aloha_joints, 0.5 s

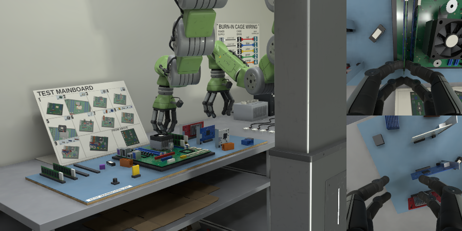R joints 18 1 39 75 113 156 20, 492 -335 980, 0 0 -100, 26 97 0, 56, tips 19 -36 146, 18 36 147, -18 36 147, -18 -36 147. L joints -33 44 1 51 136 116 85, 577 -96 932, 7 7 -99, -2 100 7, 0, tips 18 6 146, 18 -7 146, -18 -5 145, -18 5 145. Torso joints 819. Base. Camera -613 968 1258, 72 -68 -16, -69 -72 -4
[-0.577, 0.760, 0.019, 0.893, 2.373, 2.016, 1.484, 0.00, 0.018, 0.006, 0.146, 0.018, -0.007, 0.146, -0.018, -0.005, 0.145, -0.018, 0.005, 0.145, 0.322, 0.022, 0.684, 1.316, 1.979, 2.719, 0.342, 0.44, 0.019, -0.036, 0.146, 0.018, 0.036, 0.147, -0.018, 0.036, 0.147, -0.018, -0.036, 0.147, 0.819, 0.000, 0.000, 0.000]

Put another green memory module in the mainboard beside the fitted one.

[-0.575, 0.751, 0.017, 0.900, 2.387, 2.004, 1.490, 0.00, 0.018, -0.010, 0.137, 0.018, 0.016, 0.132, -0.018, 0.017, 0.132, -0.018, -0.017, 0.132, 0.323, 0.022, 0.683, 1.316, 1.980, 2.719, 0.342, 0.44, 0.019, -0.036, 0.146, 0.018, 0.036, 0.147, -0.018, 0.036, 0.147, -0.018, -0.036, 0.147, 0.819, 0.000, 0.000, 0.000]
